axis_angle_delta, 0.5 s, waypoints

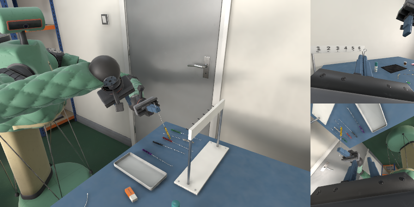R 640 -475 298, 12 59 -80, -85 -36 -39, 30. L 761 -375 223, 48 -84 24, -82 -53 -20, 0. Camera 757 -1182 636, 0 90 -43, 100 -1 -2

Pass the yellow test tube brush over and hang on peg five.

right position: -1.7 -1.5 0.9; rotation: -0.42 0.81 0.41 0.2
left position: 6.2 -6.3 -1.2; rotation: 0.29 0.72 0.63 20.5; gripper: 0.0
